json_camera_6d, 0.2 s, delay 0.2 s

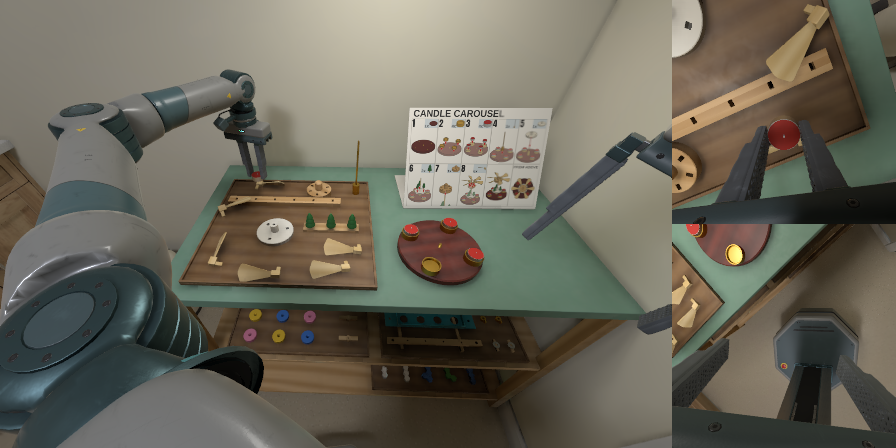R 293 54 314, -25 65 72, 60 69 -41, 128. L -253 -163 871, 0 72 69, -95 -21 22, 36. Base. Head 40 43. Camera 564, 0 -73 -68
{"right": {"position": [0.293, 0.054, 0.314], "rotation": [0.756, -0.330, 0.565, 0.603, 0.686, -0.407], "gripper": 0.128}, "left": {"position": [-0.253, -0.163, 0.871], "rotation": [-0.305, 0.658, -0.688, -0.952, -0.214, 0.218], "gripper": 0.036}, "base": [0.000, 0.000, 0.000], "head": [0.698, 0.749]}

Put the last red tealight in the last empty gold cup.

{"right": {"position": [0.292, 0.054, 0.314], "rotation": [0.756, -0.330, 0.565, 0.603, 0.686, -0.407], "gripper": 0.128}, "left": {"position": [-0.161, -0.137, 0.809], "rotation": [-0.306, 0.652, -0.694, -0.952, -0.209, 0.224], "gripper": 0.026}, "base": [0.000, 0.000, 0.000], "head": [0.698, 0.749]}
